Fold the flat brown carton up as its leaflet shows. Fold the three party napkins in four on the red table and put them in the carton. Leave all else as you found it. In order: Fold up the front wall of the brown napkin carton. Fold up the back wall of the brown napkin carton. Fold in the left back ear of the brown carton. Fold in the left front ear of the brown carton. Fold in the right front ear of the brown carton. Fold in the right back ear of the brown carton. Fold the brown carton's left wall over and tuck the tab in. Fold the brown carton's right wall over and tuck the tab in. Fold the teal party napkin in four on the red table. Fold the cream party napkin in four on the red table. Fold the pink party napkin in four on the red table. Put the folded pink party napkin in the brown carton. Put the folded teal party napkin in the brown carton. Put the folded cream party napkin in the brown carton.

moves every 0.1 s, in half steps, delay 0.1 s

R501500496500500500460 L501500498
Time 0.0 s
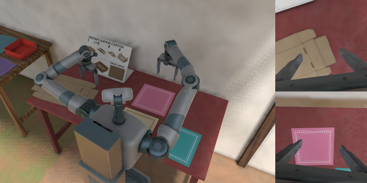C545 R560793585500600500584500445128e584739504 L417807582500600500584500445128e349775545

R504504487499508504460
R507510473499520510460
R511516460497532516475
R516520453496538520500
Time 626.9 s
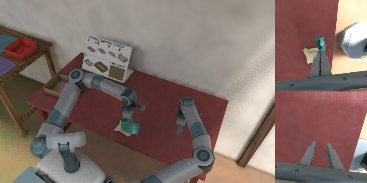C545 R575816475500600500456500410036e582755390 L494800480503600508476509403002e418738510

L405478572493478502500
L405480572492478504500
L405482572492478504500
L405484572493478502500
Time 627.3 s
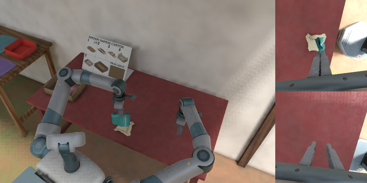C545 R575816475500600500456500410036e582755390 L477796493501600504490504401002e396739516

L405484572493478502500
L404486574495478503500e402510503
R496500501 L406488574495478503500e408508499
R484500503 L406490574497476503500e411508496
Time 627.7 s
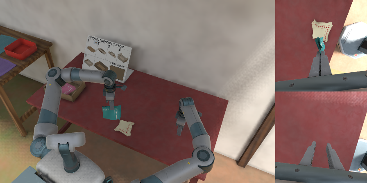C545 R575816475500600500456500410036e582755390 L462793506500600500502500400002e379741517

R469500511 L406492574499474504500e416510493
R448500517 L407492577501470504500
R436502523 L407494577503468505500
R427502524 L407492579505466504500
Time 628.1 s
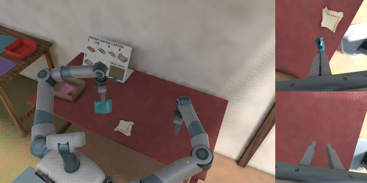C545 R569816477500600500456500410036e581755393 L447792518498600499518500402002e365743515

R424502525 L407494579505468504500
R423502523 L407492579505468504500e439506486
R423502523500500500497 L407494577504468506500e444498484
R421502522 L409494577504466506500e449492481
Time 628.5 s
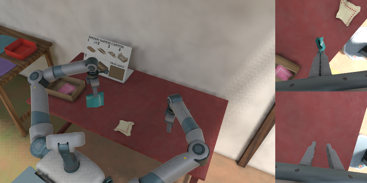C545 R556816482501600500456500410033e578754399 L432790531496600501536502407002e354745513

R423502523 L409496577504466506500e455496483
R424502521 L408496579504466506500e458488480
R424502521 L407496579505468504500e462488481
R422504518 L407496577505468504500
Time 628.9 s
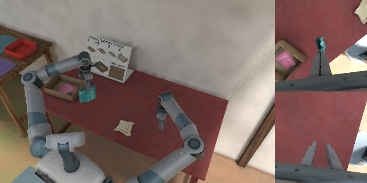C545 R544816486501600500456500410033e573753406 L417790545493600501552505415002e346744510

R422504518e467488542 L406496574505468504500
R422504518e468492540 L406498574504468506500
R425506517e468494540 L407498572504468506500
R425506517501498503500e468498540 L405498572506470506500
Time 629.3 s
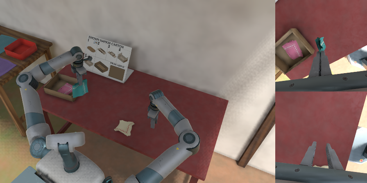C545 R531817489501600500456500410033e568752413 L402789557491600502567507426002e341745508

R423508515 L405500570507472504500
R423510515 L403502569507476504500
R423512515500498500500 L403504569505476504500
R423514515 L403504569505478504500
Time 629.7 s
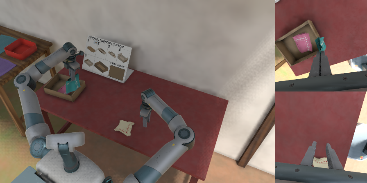C545 R519818492500600500457500410033e563752419 L386789569489599503577510437002e338746507

R423516515500498500497 L403504569505478504500e504500501
R422516512 L403506569507478504500e508498503
R423518510502498501500 L401506568507478504500e516494508
R423518510 L401508568507478504500
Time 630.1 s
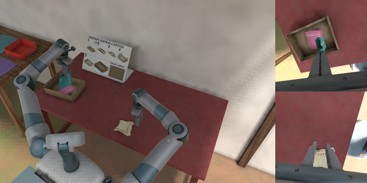C545 R506821495500600500458500409030e556752426 L370790581487599503584513447002e338747507

R423520510500498500500 L401508568507478504500
R423520508500498500500 L402510567507478504500
R423520508 L405512565507478504500
R437518506 L419510553505482504500
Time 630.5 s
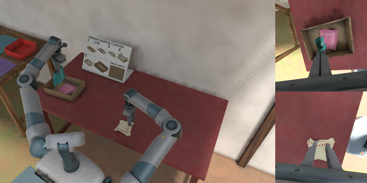C545 R494824497501600500459500409030e549754432 L354792592485599504590515458002e343747509

R451516503 L441506539505486504500
R470510501 L465504522
L484500510503496503500
L496500501
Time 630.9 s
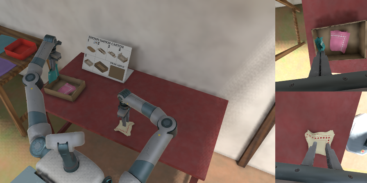C545 R487826498501600500459500409030e545754435 L346793598483599505592517464002e349747512

R499500497500498500500
hold
hold
hold
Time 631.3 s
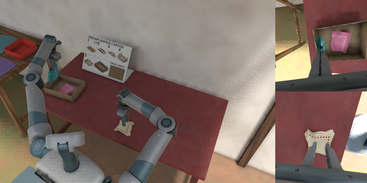C545 R487825498501600500460500408030e545754435 L346793598483598505592518464002e349747512

hold
R501502496
L504498493
R503502497 L505498491
hold
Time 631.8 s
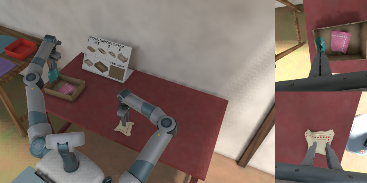C545 R487826497501600500460500408030e545755435 L346793598483598505592518464002e349747512

hold
R501500496
hold
hold
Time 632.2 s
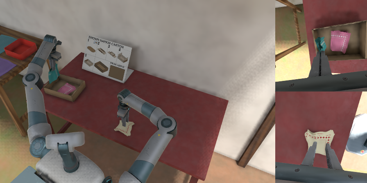C545 R487826497501600500460500408030e545755435 L346793598483598505592518464002e348747512

hold
L504508495
L506520494
L509532492
L511542493503500499500
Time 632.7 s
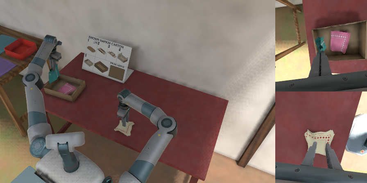C545 R487826497501600500460500408030e545755435 L347794598483598505592518464002e347749511

L511546493e480518496
L511548491e482518496
L511550491503498499500e485516499
L511550491
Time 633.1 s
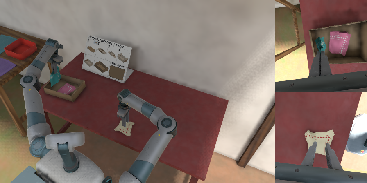C545 R487825497501600500460500408030e545755435 L349802597483598506592518464002e342752510

L511550493502500501500
L511548493501500503500
L513538492504500508500
L518528491504500512500
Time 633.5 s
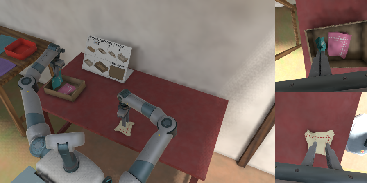C545 R487826497501600500460500408030e545754435 L350810596482598507592519465002e340755510

L523520487508500515500
L528516486507500517500
L528516486507500517500
L528516486507500517500
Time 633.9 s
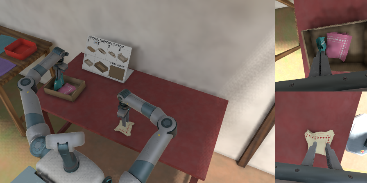C545 R487826497501600500460500408030e545754435 L354814595474596510590528466002e338756509

L528518486507500517500
L528520486507500517500
L528520486507500517500
L527522488507500517500
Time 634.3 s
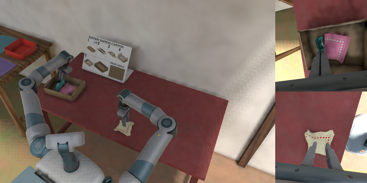C545 R487826497501600500460500408030e545755435 L358816593466593514587537467002e339757510

L528524486507500517500
L528524486506500519500
L530526487506500519500
L532526487507500517500
